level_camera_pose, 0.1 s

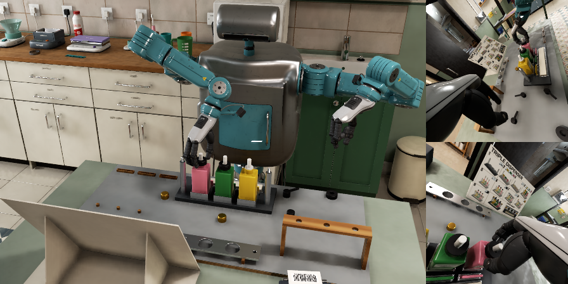R -39 678 1180, 2 100 3, -70 3 -71, 41, tips 15 19 124, 24 76 125, 7 75 125. L 358 579 1103, 0 100 0, 86 0 52, 11, tips 15 -28 124, 15 -65 126, 6 -43 74. Base. Camera 834, 0 46 89, 100 0 0
R490669545502600503430503429041t500500500i500500500m500500500 L590645526500600500586500552011t500500500i500500500m500500500 B500500500

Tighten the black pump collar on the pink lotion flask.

R490669545500600503472503404042m500501499 L590645526500600500586500552010
